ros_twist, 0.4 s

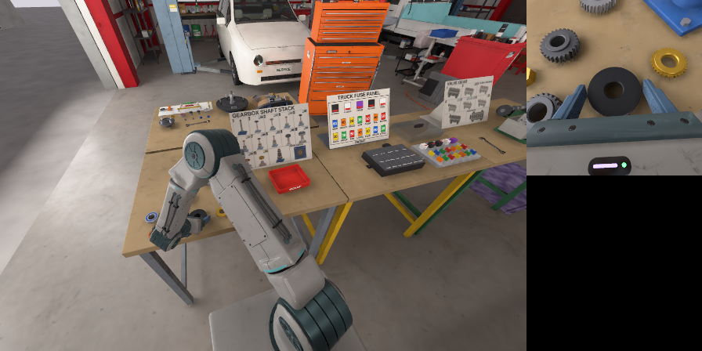R 545 227 18, 68 -34 -65, -45 -90 0, 84. Camera 1 124 723, 68 -24 -69, -33 -95 0

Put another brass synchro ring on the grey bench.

twist: {linear: {x: 0.000, y: 0.001, z: 0.014}, angular: {x: 0.00, y: 0.00, z: 0.00}}
gripper: {position: 0.092}
